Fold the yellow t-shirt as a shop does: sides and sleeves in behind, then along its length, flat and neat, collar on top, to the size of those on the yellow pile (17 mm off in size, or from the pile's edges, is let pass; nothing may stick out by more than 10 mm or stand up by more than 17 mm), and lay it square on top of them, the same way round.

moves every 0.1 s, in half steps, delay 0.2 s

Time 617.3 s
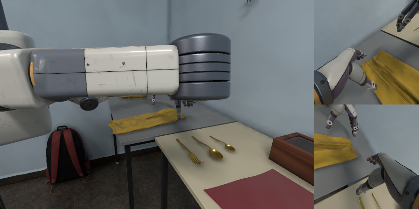C518 R533570422517597519543476587096t515488623i521606624m504606625r487607622l472605602e517512310 L512572474520597487404517479096t515512623i521394624m504394625r487393622l472397603e407567461

hold
hold
hold
hold
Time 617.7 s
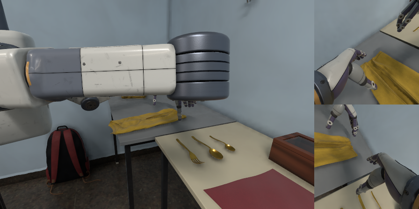C518 R533570422517597519542476587096t515488623i521606624m504606625r487607622l472605602e517512310 L512573474520597486404517479096t515512623i521394624m504394625r487393622l472397603e406567461

hold
hold
hold
hold
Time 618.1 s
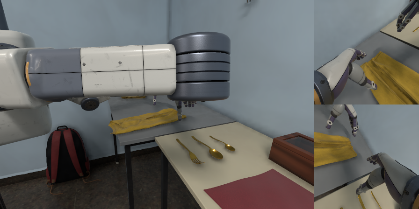C518 R533570422517597519543476587096t515488623i521606624m504606625r487607622l472605602e517512310 L512573474520597486404517479096t515512623i521394624m504394625r487393622l472397603e407567461

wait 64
R502500511499500502500t500502501i500498501m500497501r500498500l500498501 L502500507t500496501i500504501m500503500r500503500l500502501
R503500522498500503500t500511501i500488501m500487500r500488500l501491505 L508500513499498502500t500483501i500516501m500512500r500512500l500510505
R505500529498500503500t500511501 L510502517m500512500l500510505
R506502532498500506500t500513501i500488500m500489500r500489500 L510502520500498503500t500486500i500512500m500512500r500511500l500511504
R505502534498500506500t500512500i500489500m500488500r500489500l500492503 L511500518499496504500t500487500i500511500m500512500r500511500l501511502
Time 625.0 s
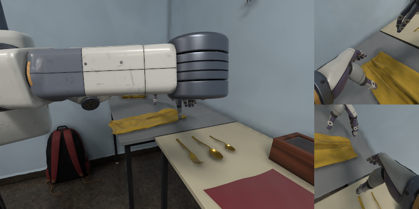C518 R533570424516597518543477587096t515491624i521602625m504602626r487603622l472602604e517511313 L512573475520597486404517479093t515507624i521400625m504398625r488397622l472401605e407566462

R506502535496502505500t500512500i500488500m500488500r500489500l500491503 L514502518t500485500i500513500m500512500r500511500l500511501
R508504536496502505500t500511500i500488500m500488500r500489500l500491502 L514504518499496502500t500485500i500512500m500512500r500511500l500512500
R505504539498500506500t500511500i500489500m500488500r500489500l500486501 L513504520498496503500t500489500i500512500m500512500r500512500l500511500e510478510
R505506539498500506500t500510500i500488500m500488500r500488500l500488500 L514506521499496504500t500498500i500505500m500512500r500512500l500505500e509474514
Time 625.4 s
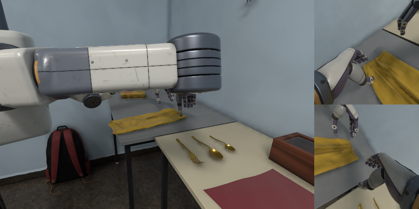C518 R535571432511598515544481588060t515509625i521583626m504584625r487586622l472589609e517511323 L515573480518597486404514477052t515485624i521420625m504416625r488414622l473418609e411562462

R507508540495502506500t500509500i500495500m500495500r500489500l500490500 L514506521499496504500t500499500i500505500m500505500r500510500l500504500e512474511
R509510542495502506500t500502500i500495500m500495500r500494500l500497500 L517508518499496504500t500498500i500503500m500505500e515478504
R509510542497500508500t500503500r500497500l500497500 L517508518498496503500t500498500m500500499r500503500
R505512539497500508500m500499500 L518510516499496502500t501489498i500507499m500504499
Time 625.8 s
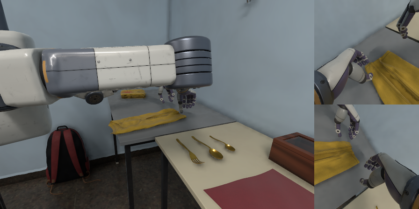C518 R536572441506599512546486588037t515520625i521572626m504573625r487572622l472575609e516511334 L518574484515598485404511473036t515479624i521428625m504427625r488428622l472426609e414556464

R507514538495502506500t500511498i500494499m500497499 L518510513500496503500t500497500i500503500m500501500
R507514538495502506500t500504499i500498499m500499499 L516512512499496504500t500490498i500506499m500504500
R505516536497500508500t499500500i500501500m500499500 L516514512499496504500t499505501i500496500m500500501
R506518532497500508500t500496501m500501501 L517514510499494504500
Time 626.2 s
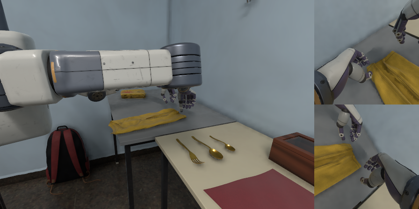C518 R537575449501600509547492588028t515526624i521567625m504570625r487571622l472573609e513514344 L522577487513598484405508471025t516472624i521434625m504430625r488429622l472427609e418552463

R506518532497502508500 L517516508499494504500
R507518530497502508500t500499500 L514514508499496504500
R507518528495500506500 L512516507498496503500
R505518524495500506500 L512516504498496503500
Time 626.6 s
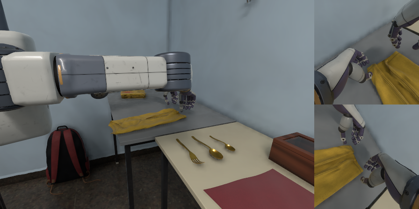C518 R538579456494600506548497588031t515524624i521570625m504570626r487571622l472573609e509519354 L525580490510598484406504467031t515476624i521430625m504430625r488429622l472427609e423548461

R503520522495502506500 L512518504499496504500
R506520519495502506500 L510516503499496504500
R504520518498500506500 L508516503499496504500
R502518514 L508516503500496503500
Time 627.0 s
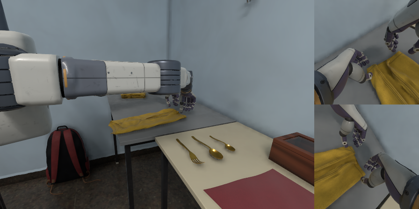C518 R539583461489599502548503587032t515524624i521570625m504570626r487571622l472573609e504523364 L528584491508598482407501464031t515476624i521430625m504430626r488429622l472427609e427544459

R502520511 L509516502499496502500
R501516508500500500500 L504516501499496502500
R501518506 L504514501500498503500
R501516506 L504514501
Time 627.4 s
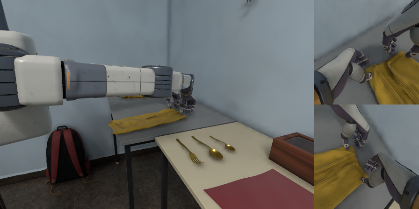C518 R539587464487599502548505588032t515524624i521570625m504570626r487571622l472573609e500527369 L529587491506598482408498462031t515476624i521430625m504430626r488429622l472427609e430541457

R502516504 L503512500
R502512501 L500512500
R499510502 L502510501
R500506500
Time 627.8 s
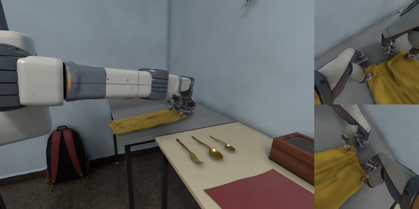C518 R540591465486599502548505588032t515523624i521570625m504570626r487571622l472573609e497529371 L530590491505598482408498461031t515476624i521430625m504430626r488429622l472427609e431539455

R500504500
L500504500
Lt500499500
hold
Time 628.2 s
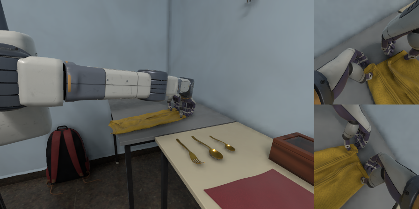C518 R539591465487599502548505588032t515524624i521570625m504570626r487571622l472573609e497529371 L530591491505598482408498461032t515477624i521430625m504430625r488429622l472427609e432538455

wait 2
R502502501 Lt501500500
Rm500500499
hold
R500502500
hold
